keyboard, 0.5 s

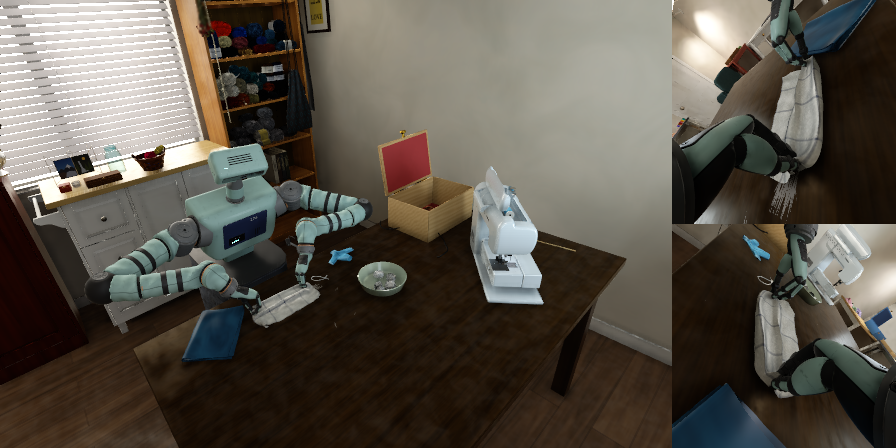R -350 817 960, 0 100 0, 99 0 13, 0, tips 14 39 104, 16 50 105, 5 42 105. L -189 821 1094, 0 100 0, 13 0 99, 0, tips 13 -34 105, 17 -43 106, 4 -42 105. Base. Camera 845, -4 47 88, 100 8 0

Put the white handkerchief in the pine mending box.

L> f1 z24 thumb -1 31 6 index 1 -27 4 middle 0 -21 2
